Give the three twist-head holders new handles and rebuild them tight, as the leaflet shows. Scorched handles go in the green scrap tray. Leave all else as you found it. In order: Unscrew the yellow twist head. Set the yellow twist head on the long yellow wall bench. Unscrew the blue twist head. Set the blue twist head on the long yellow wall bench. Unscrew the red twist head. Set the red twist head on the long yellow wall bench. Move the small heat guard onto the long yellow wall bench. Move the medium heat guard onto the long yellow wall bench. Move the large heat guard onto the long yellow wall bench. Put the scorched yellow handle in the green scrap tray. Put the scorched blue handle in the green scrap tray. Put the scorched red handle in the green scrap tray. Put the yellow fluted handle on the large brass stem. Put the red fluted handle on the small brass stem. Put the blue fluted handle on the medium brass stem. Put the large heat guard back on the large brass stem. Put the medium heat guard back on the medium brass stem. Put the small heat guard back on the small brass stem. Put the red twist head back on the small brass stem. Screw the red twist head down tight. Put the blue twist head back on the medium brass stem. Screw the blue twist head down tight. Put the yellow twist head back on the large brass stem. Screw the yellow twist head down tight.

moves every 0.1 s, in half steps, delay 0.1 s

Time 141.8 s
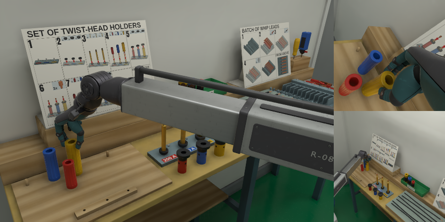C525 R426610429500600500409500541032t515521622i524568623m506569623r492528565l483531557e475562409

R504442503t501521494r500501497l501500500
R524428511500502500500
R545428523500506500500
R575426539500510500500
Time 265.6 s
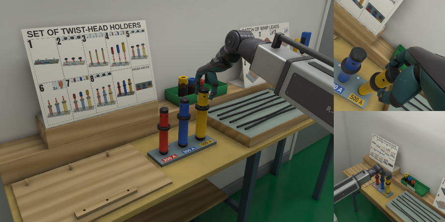C525 R535588478499600501441499581051t515517622i525582623m507584623r492531578l482532570e566544436

R514500532i498491500m500496500
R486500532i499492499m500501500
R459502525i500498499m500503500
R455502508i500501500
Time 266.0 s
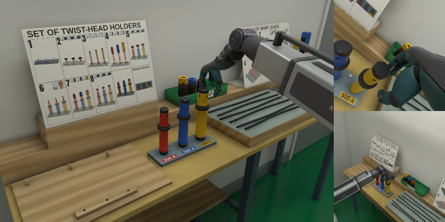C525 R536588485500600500441500581044t515517622i523576623m506576623r492531578l482532570e565544443

R464500488
R465500478
R465502476t508505500i500501500
R475502465t509508499
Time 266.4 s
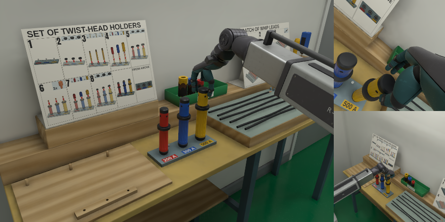C525 R530588483500600500441500581051t509511623i523577623m506578623r492531578l482532570e560543441

R494502454t506509499
R518500464t501503499
R530500484t498499500
R533500508
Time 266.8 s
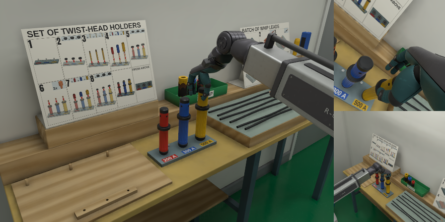C525 R529588475500600501441499581044t517520622i524578623m506578623r492531578l482532570e560544433

R535502522
R540502529m499494499
R538500528m499491499
R530500531i499494500m499491499
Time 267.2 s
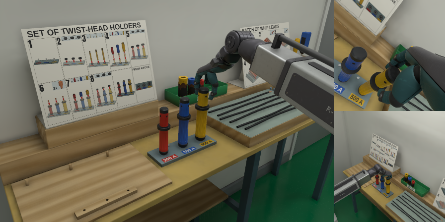C525 R535588478499600501441499581051t515518622i525583623m507584623r492531578l482532570e566544436

R518500530i498491500
R509500521i499491500m500500501
R501500510i500498500m500502500
Ri500501500m500502500
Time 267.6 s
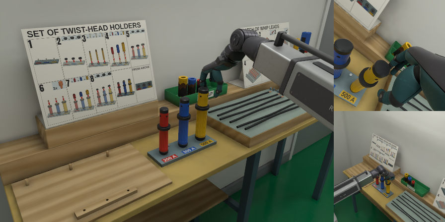C525 R539588483500600500441500581044t515517622i523576623m506576623r492531578l482532570e569544441

hold
R494500503i500502500
R475502511
R458502517
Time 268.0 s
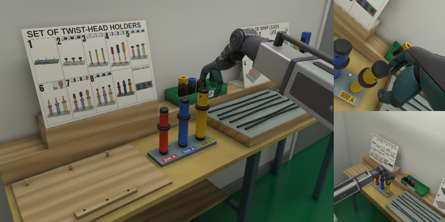C525 R539588484500600500441499581045t515518622i524578623m506578623r492531578l482532570e567544442

R456500505
R464500488
R465500480500500500500
R465500476t508505499
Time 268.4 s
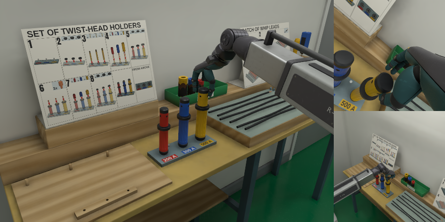C525 R532588484500600500441500581050t509513622i524578623m506578623r492531578l482532570e562544442

R475502465t509508499
R494502454t506508498
R518500464t500502500
R530500484t498499500
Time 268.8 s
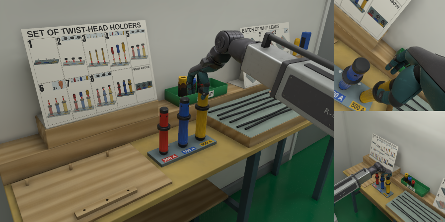C525 R527588477500600501441500581045t517518621i524578623m506578623r492531578l482532570e559544435

R533500508
R535500522
R540502529m499494500
R538502528m499491499
